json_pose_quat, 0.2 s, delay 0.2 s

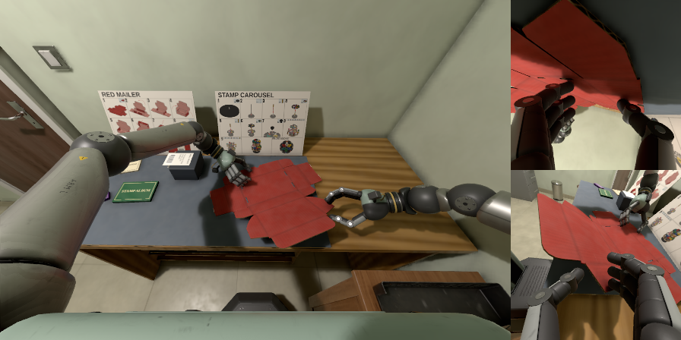R 412 -256 105, 15 86 -48, 95 0 30, 35, tips 0 -28 145, 23 26 146, 0 26 146, -23 26 146. L 615 37 36, -27 -75 -61, 96 -18 -19, 63, tips 0 42 145, 23 -41 146, 0 -39 147, -23 -39 147. Base. Head 0 48. Camera 132 -2 608, 67 0 -74, 0 -100 0
{"right": {"position": [0.412, -0.256, 0.105], "rotation": [0.256, -0.553, -0.659, -0.440], "gripper": 0.035, "thumb": [0.000, -0.028, 0.145], "index": [0.023, 0.026, 0.146], "middle": [0.000, 0.026, 0.146], "ring": [-0.023, 0.026, 0.146]}, "left": {"position": [0.615, 0.037, 0.036], "rotation": [0.209, 0.663, 0.603, -0.390], "gripper": 0.063, "thumb": [0.000, 0.042, 0.145], "index": [0.023, -0.041, 0.146], "middle": [0.000, -0.039, 0.147], "ring": [-0.023, -0.039, 0.147]}, "base": [0.000, 0.000, 0.000], "head": [0.000, 0.838]}

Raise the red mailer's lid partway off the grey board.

{"right": {"position": [0.447, -0.255, 0.087], "rotation": [0.256, -0.340, -0.750, -0.506], "gripper": 0.030, "thumb": [0.000, -0.026, 0.145]}, "left": {"position": [0.613, 0.038, 0.026], "rotation": [0.206, 0.663, 0.606, -0.389], "gripper": 0.068, "thumb": [0.000, 0.046, 0.145], "index": [0.023, -0.047, 0.147], "middle": [0.000, -0.040, 0.147], "ring": [-0.023, -0.040, 0.147]}}
